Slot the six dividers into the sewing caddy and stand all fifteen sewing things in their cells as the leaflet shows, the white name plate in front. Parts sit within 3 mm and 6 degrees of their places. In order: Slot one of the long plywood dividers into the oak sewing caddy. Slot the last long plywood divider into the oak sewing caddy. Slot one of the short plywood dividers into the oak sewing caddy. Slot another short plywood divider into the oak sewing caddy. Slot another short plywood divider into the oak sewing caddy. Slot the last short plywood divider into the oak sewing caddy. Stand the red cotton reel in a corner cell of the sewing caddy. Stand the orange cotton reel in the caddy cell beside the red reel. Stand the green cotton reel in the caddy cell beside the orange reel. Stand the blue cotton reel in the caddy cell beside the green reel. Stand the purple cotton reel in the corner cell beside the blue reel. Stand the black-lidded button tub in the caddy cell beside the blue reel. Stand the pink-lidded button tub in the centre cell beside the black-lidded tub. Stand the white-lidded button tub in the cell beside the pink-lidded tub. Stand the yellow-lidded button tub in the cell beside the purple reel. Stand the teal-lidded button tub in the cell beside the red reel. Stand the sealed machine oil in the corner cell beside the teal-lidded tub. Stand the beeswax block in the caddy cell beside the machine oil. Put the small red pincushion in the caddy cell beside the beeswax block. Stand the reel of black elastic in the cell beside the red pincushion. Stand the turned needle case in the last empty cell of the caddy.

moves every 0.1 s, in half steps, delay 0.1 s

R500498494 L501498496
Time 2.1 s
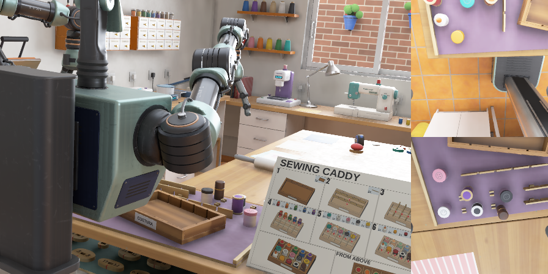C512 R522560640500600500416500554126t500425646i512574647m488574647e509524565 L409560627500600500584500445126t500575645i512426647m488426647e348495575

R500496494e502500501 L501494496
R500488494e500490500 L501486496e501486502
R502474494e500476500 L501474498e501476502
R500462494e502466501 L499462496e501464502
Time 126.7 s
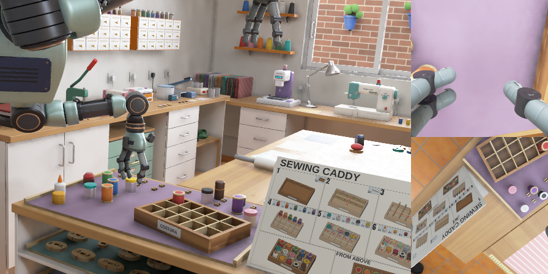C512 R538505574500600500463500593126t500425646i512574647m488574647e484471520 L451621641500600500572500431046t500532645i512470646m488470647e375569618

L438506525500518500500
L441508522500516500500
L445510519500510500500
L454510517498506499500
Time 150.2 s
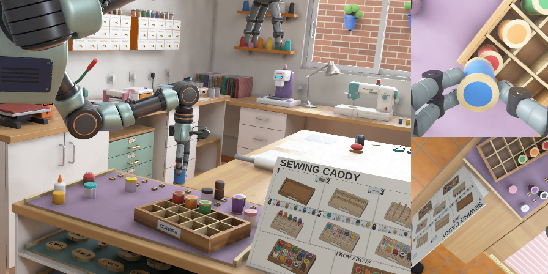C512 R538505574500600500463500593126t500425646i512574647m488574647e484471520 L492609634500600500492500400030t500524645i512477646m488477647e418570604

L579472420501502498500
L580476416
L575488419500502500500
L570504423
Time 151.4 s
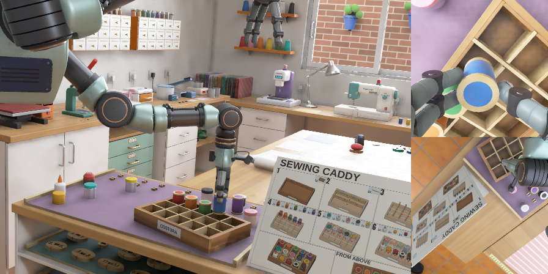C512 R538505574500600500463500593126t500425646i512574647m488574647e484470520 L521620605500600500490500400030t500524645i512477646m488477647e444558584

hold
L498496499
hold
L498506499
L498520499502500499500
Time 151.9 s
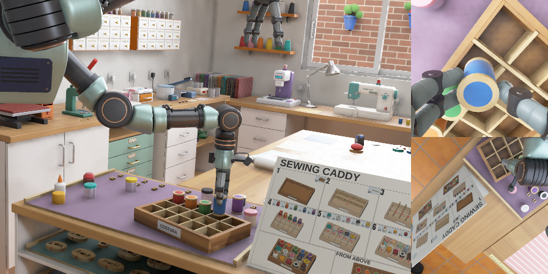C512 R538505574500600500463500593126t500425646i512574647m488574647e484470520 L521621605500600500490500400030t500524645i512477646m488477647e444558584

L498530499
L498534499
L498526499
L496520499
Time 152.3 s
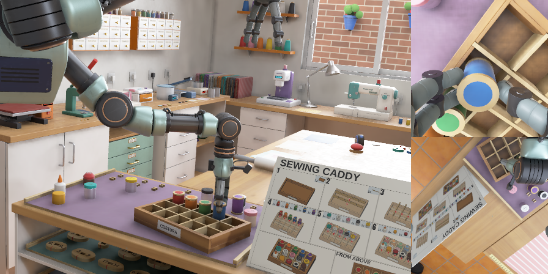C512 R538505574500600500463500593126t500425646i512574647m488574647e484470520 L521628605500600501490501400030t500524645i512477646m488477647e444558584

L497510497t500494499i500505499m500506499
Lt500501500i500501500m500501500
Lt500502500i500498500m500498500
Lt500502500i500497500m500497500
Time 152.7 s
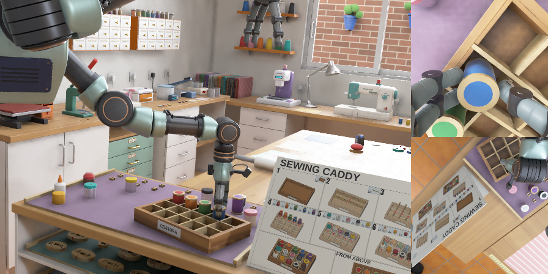C512 R538505574500600500463500593126t500425646i512574647m488574647e484470520 L521629605501600501490501400032t500525645i512477646m488476647e444558584

L498498499t500502500i500496500m500496500
L498498499
hold
Lt500501500
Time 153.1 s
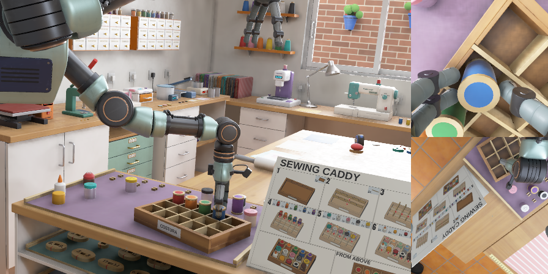C512 R538505574500600500463500593126t500425646i512574647m488574647e484470520 L521629605501600501490501400038t500528645i512473647m488472647e444557585

Lt500501500
Lt500501500
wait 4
L496498499
hold
hold
hold
L496486499
L496474499
L496464501
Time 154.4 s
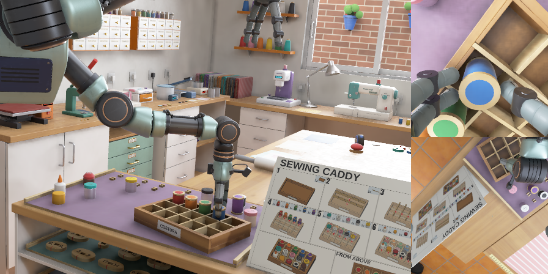C512 R538505574500600500463500593126t500425646i512574647m488574647e484470520 L521627605501600501490501400039t500528645i512473647m488472647e444558584

L490464506
L480468520
L467478537
L449484561
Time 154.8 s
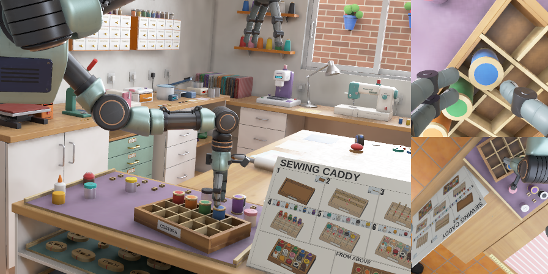C512 R538505574500600500463500593126t500425646i512574647m488574647e484470520 L519621608501600501490501400039t500529645i512473647m488472647e442560584

L436488578
L425492588
L425494590
L425496590
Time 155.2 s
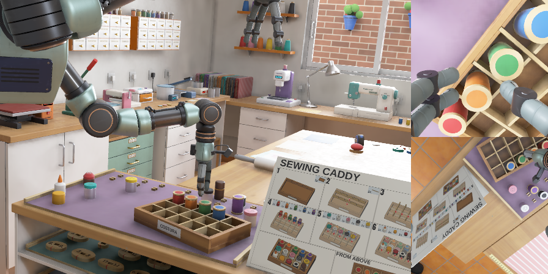C512 R538505574500600500463500593126t500425646i512574647m488574647e484470520 L504620626501600501490501400039t500529645i512473647m488472647e429567595

L425496590499500502500
L425496590
L425494590
L422496591
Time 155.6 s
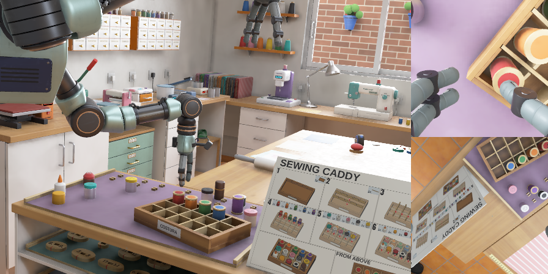C512 R538505574500600500463500593126t500425646i512574647m488574647e484470520 L491619643500600501490501401039t500529645i512473647m488472647e420568606

L425496590
L425496588
L428494584
L437494574
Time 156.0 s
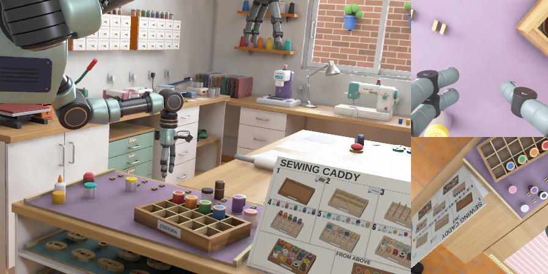C512 R538505574500600500463500593126t500425646i512574647m488574647e484471520 L473619664500600500490500400039t500529645i512473647m488472647e404565623

L449494559
L462496542500500500500
L474498526
L489498511
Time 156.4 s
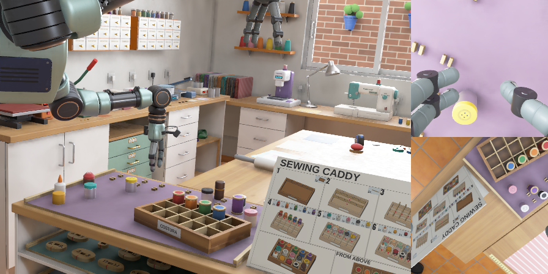C512 R538505574500600500463500593126t500425646i512574647m488574647e484471520 L466619674500600500490500401039t500529645i512473647m488472647e399561628

hold
L499496498
hold
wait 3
L499498496
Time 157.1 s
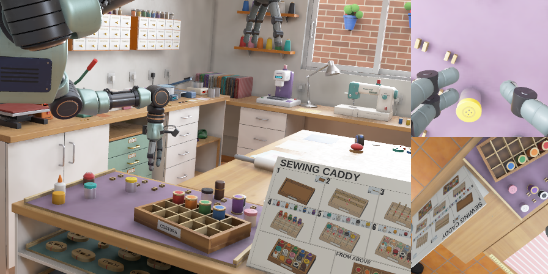C512 R538505574500600500463500593126t500425646i512574647m488574647e484471520 L465619675500600500490500401039t500529645i512473647m488472647e398561629

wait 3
B500500496
B501500485
B502501469
B503502452
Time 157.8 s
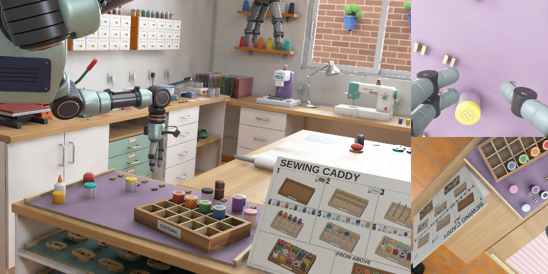C512 R539505571500600500465500594126t500425646i512574647m488574647e485471517 L469619673500600500487500401039t500529645i512473647m488472647e403561629

B503503439
B504503431
B504503427
L497496497 B504503428
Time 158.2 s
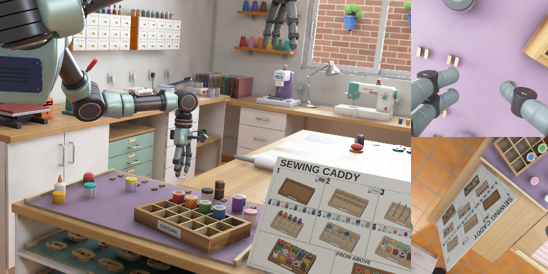C512 R549505545500600500482500598126t500425646i512574647m488574647e484471501 L497619658500600500470500405039t500529645i512473647m488472647e426561627

B504503433
B503503442
B502502455
B501502470
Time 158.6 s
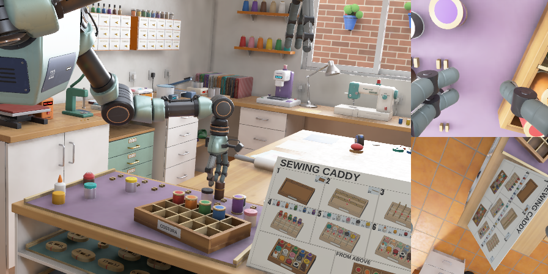C512 R552505521500600500499500600126t500425646i512574647m488574647e482470490 L520619641500600500455500411039t500529645i512473647m488472647e442561623

B501501485
B502503486
B504506474
B506509461
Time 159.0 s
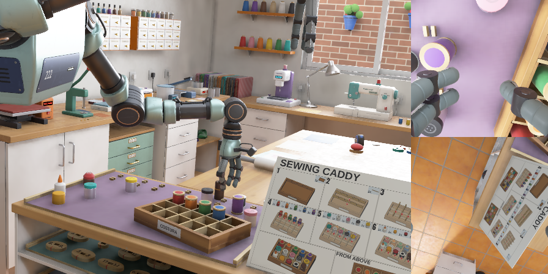C512 R552505512500600500505500600126t500425646i512574647m488574647e481470485 L528619633500600500449500414039t500529645i512473647m488472647e449561620

B506509462
B504506475
hold
hold
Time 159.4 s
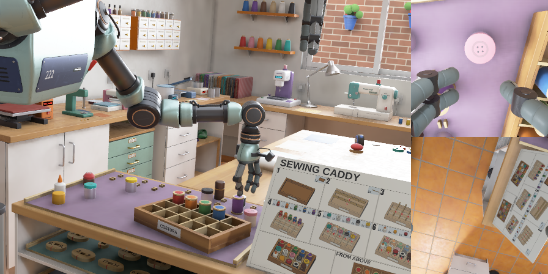C512 R554506499499600500515500599126t500425646i512574647m488574647e480471480 L542619623500600500441500419039t500529645i512473647m488472647e461561618

hold
hold
hold
hold
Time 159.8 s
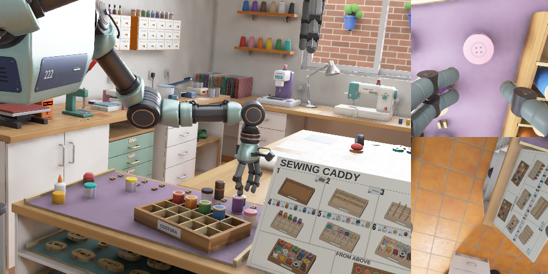C512 R553505500500600500515500599126t500425646i512574647m488574647e479470480 L540618623500600500441500419039t500529645i512473647m488472647e461561618

hold
hold
hold
hold
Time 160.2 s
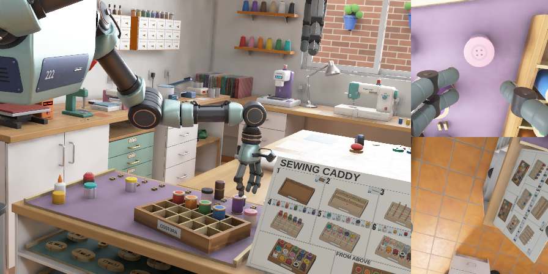C512 R554505499500600500515500599126t500425646i512574647m488574647e479470480 L541619623500600500441500419039t500529645i512473647m488472647e461561618

L494502515500502500500t500505500i500495500m500495500
L491508533500504500500t500506500i500494500m500494500
L487518559500508500500
L483522574500514500500
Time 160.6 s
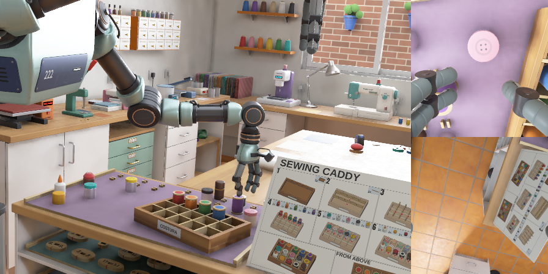C512 R553505500500600500515500599126t500425646i512574647m488574647e479470480 L540620626500600500440500420046t500532645i512470647m488469647e461560619

L483522574500514500500
L486516562500512500500
L488512544
L493504527501504498500
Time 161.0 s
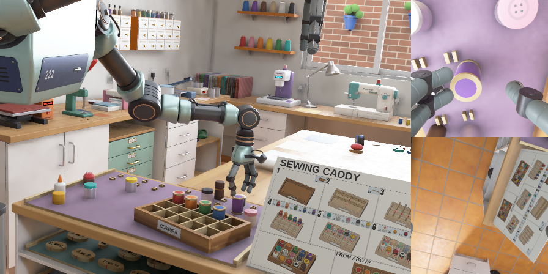C512 R553505500500600500515500599126t500425646i512574647m488574647e479471480 L538625641500600500433499426050t500534645i512467647m488467647e460556625

L496500509
hold
hold
L498510499
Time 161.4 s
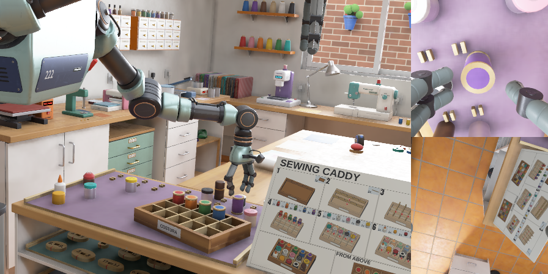C512 R553505499500600500515500599126t500425646i512574647m488574647e479470480 L537626644500600500432500427051t500534645i512467647m488467647e460555626

L499522498502498501500t500496500i500504500m500504500
L499528496t500497500i500503500m500503500
L497526495i500503500m500504500
L497520497t500495500i500505500m500506500
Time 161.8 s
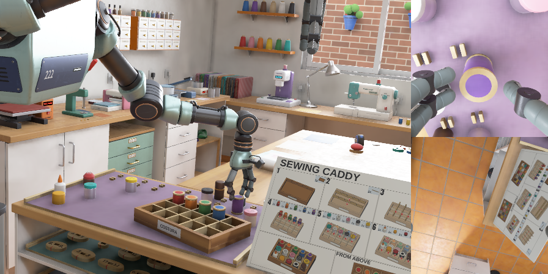C512 R553505500500600500515500599126t500425646i512574647m488574647e479471480 L537631644500600500432500426045t500532645i512470647m488469647e462557623

L496510499i500505500
L498502499t500495500i500505500m500506500
L496500499t500495500i500505500m500506500
Lt500495500i500505500m500506500
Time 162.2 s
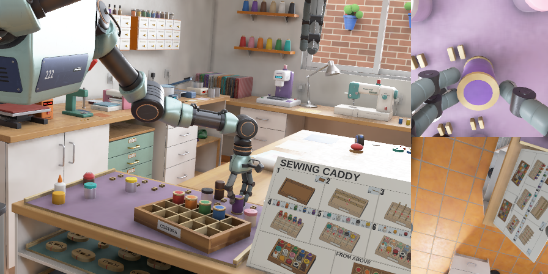C512 R553505500500600500515500599126t500425646i512574647m488574647e479471480 L537633644500600500432500426035t500527645i512474647m488475647e462557622

Lt500499500i500505500m500506500
Lt500497499i500502499m500503499
Lt500492497i500505498m500506497
L497496497t500486495i500508497m500509496
L497486497i500509498m500510497
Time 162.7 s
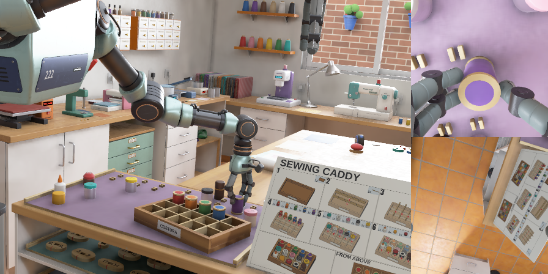C512 R553505500500600500515500599126t500425646i512574647m488574647e479471480 L537633644500600500432500426031t500525645i512477646m488478647e462557622

L497474497t500487496
L496466493
L496464482i500509497m500510497
L492464467500502500500
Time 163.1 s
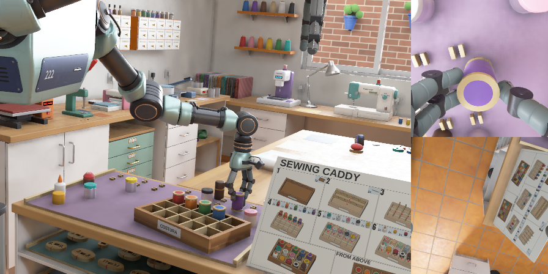C512 R553505500500600500515500599126t500425646i512574647m488574647e479471480 L537629644500600501432500426030t500524645i512477647m488478647e461557624

L492464450
L488464435500502500500
L489462425500502500500
L487462416500504500500
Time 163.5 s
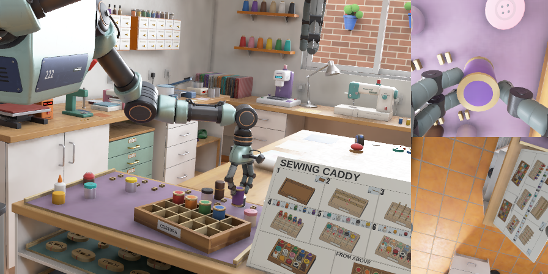C512 R553505500500600500515500599126t500425646i512574647m488574647e479471480 L536623635500600501431501427030t500524645i512477646m488478647e457558625

L485460407
R493500496 L485462399498504501500
L484464396499504502500
L485476399
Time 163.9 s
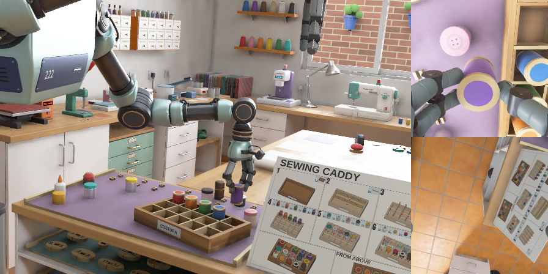C512 R553505500500600500515500599126t500425646i512574647m488574647e479471480 L534615616500600501430501429030t500524645i512477646m488478647e454563620

L485492407500502500500
L489516433
L492534459
L495538480
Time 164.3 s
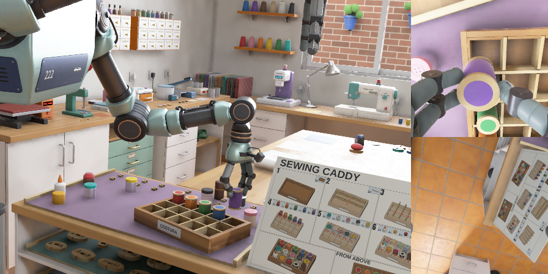C512 R553505499500600500515500599126t500425646i512574647m488574647e480471480 L532614598500600501429501430030t500524645i512477646m488478647e453570608

L496530491
L496514499
hold
hold
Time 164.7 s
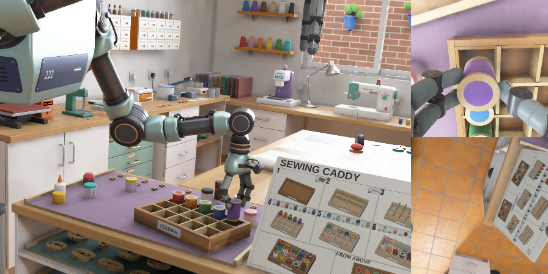C512 R553505500500600500515500599126t500425646i512574647m488574647e480471480 L531620596500600501429500430030t500524645i512477646m488478647e452572605

L499496498
hold
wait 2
L500498500
hold
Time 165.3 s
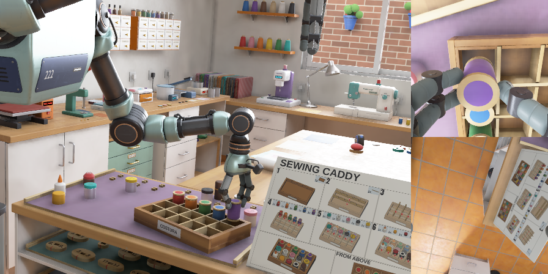C512 R553505500500600500515500599126t500425646i512574647m488574647e480471480 L531620596500600501429500430030t500524645i512477646m488478647e452572605

hold
hold
L496512499501500498500
L496526499
L496534499
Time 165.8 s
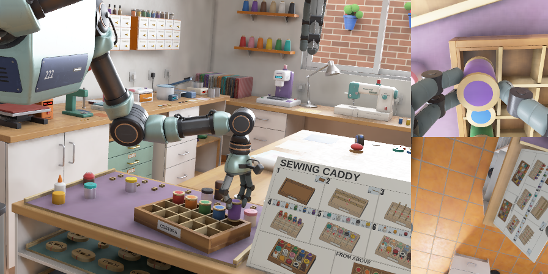C512 R553505499500600500515500599126t500425646i512574647m488574647e480471480 L532621596501600501429501430030t500524645i512477646m488478647e452572605

L498532499
L496524499
L497516497t500491498i500507498m500508498
Lt500497499i500502499m500503499
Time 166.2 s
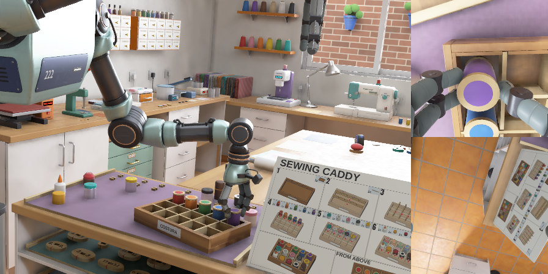C512 R553505500500600500515500599126t500425646i512574647m488574647e480471480 L531628596500600501429501430030t500524645i512477646m488478647e451573603

Lt500501500i500499500m500499500
Lt500502500i500498500m500498500
Lt500503500i500497500m500497500
hold
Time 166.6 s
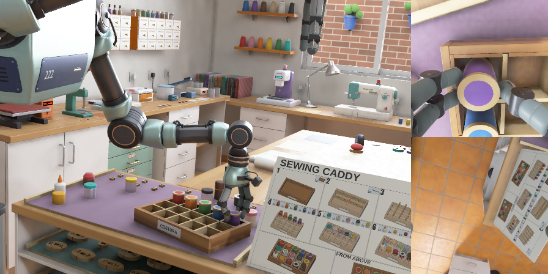C512 R553505500500600500515500599126t500425646i512574647m488574647e480471480 L531629596501600501429501430034t500526645i512475646m488476647e451573603

hold
Li500499500m500497500
hold
Li500499500
L498498499
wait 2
L496480499t500505500i500495500m500496500
